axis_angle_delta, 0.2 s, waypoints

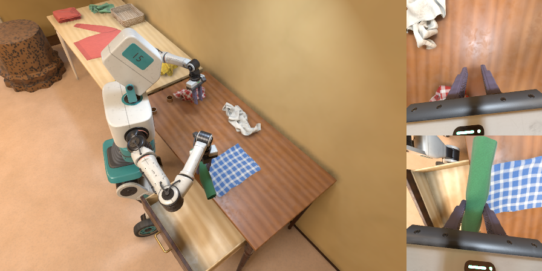R 331 -331 941, 0 0 -100, 100 0 0, 46. L 485 202 911, 9 -15 -99, -86 -51 -1, 36. Base. Camera 51 -1027 2118, 23 60 -77, 94 -33 3

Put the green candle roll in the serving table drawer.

right position: -1.1 -4.2 -0.3; rotation: -0.05 0.00 -1.00 3.5; gripper: 4.3
left position: 0.0 0.0 0.0; rotation: 0.97 -0.24 0.09 0.1
base: 0.0 0.0 0.0
